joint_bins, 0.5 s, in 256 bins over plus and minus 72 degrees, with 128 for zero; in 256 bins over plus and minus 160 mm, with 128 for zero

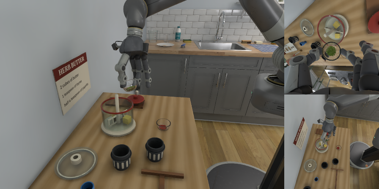R joints -17 38 21 75 -12 73 100, 588 418 200, -9 35 -93, -4 -94 -35, 53, tips 0 -39 176, 30 94 177, 0 37 178, -30 94 176. Torso joints 742. Base. Camera 203 935 468, 48 -76 -45, -84 -54 0

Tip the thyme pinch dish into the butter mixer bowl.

124 143 126 102 127 150 135 64 128 128 128 128 128 128 128 128 128 128 128 128 128 128 128 128
